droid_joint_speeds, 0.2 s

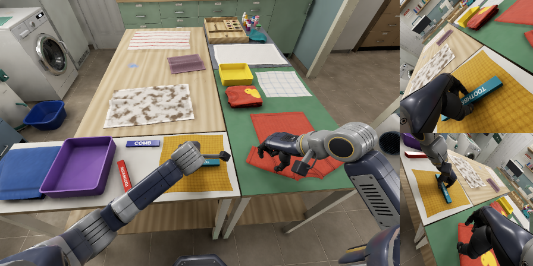R joints 85 52 -80 121 65 -79 -8, 400 -240 126, 0 0 -100, 82 57 0, 28, tips 15 17 124, 15 76 125, 7 44 74, -10 40 66, -22 39 59. L joints 12 31 -64 96 -2 -87 53, 471 -5 22, -1 0 -100, -100 2 1, 9, tips 15 -30 124, 15 -64 125, 7 -45 63, -10 -43 56, -22 -41 51. Torso joints 623. Base. Camera 110 -5 620, 65 -3 -76, -5 -100 0

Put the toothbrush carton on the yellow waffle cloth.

[0.00, 0.00, 0.00, 0.00, 0.00, 0.00, 0.00, 0.71, 0.000, 0.000, 0.000, 0.000, 0.000, 0.000, 0.000, 0.000, 0.000, 0.000, 0.000, 0.000, 0.000, 0.000, 0.000, -0.02, -0.01, 0.00, -0.04, -0.02, 0.01, 0.04, 1.00, 0.000, 0.000, 0.000, 0.000, 0.000, 0.000, 0.000, 0.000, 0.000, 0.000, 0.000, 0.000, 0.000, 0.000, 0.000, 0.000, 0.000, 0.000, 0.00]
